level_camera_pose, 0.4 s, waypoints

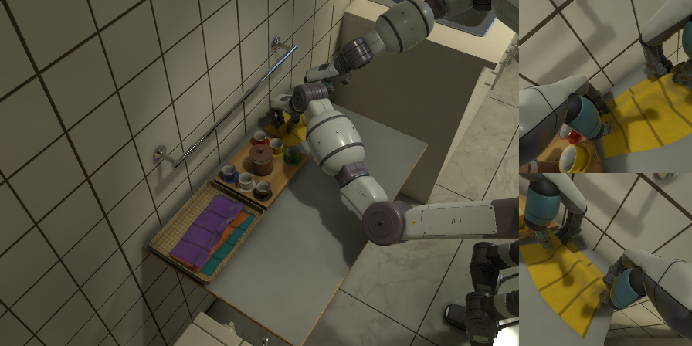R 177 1236 1336, -1 100 0, -91 -1 42, 0, tips 22 51 152, 30 69 154, 6 69 153. L 59 1235 1205, 0 100 1, 72 1 -70, 17, tips 21 -40 153, 30 -77 154, 6 -77 154. Base. Camera 1278, -2 78 63, 100 2 0
R544809584499600500409499542000t500500500i500500500m500500500 L515809551500600501572501430017t500500500i500500500m500500500 B500500500

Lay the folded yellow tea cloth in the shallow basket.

Rt501506498i500495498 L515812551500600501572501430025t500504500i500496500m500496500
